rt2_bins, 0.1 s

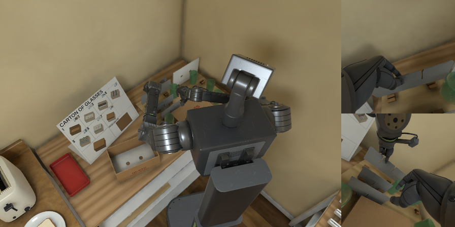R 541 45 1030, 20 6 -98, 92 33 21, 12, tips 13 22 105, 13 56 105, 5 37 62, -8 34 56, -18 33 50. L 669 179 990, 22 -34 -91, -81 -59 2, 0, tips 13 -34 104, 15 -43 105, 5 -38 52, -8 -35 47, -18 -35 43. Base. Camera -378 305 2173, 58 -13 -81, -21 -98 0

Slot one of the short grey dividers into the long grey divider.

0 129 138 121 125 135 129 217 128 128 128 128 128 128 128 128 128 128 128 128 128 128 128 128 128 128 128 128 128 255 128 128 128 128 128 128 128 128 128 128 128 128 128 128 128 128 128 128
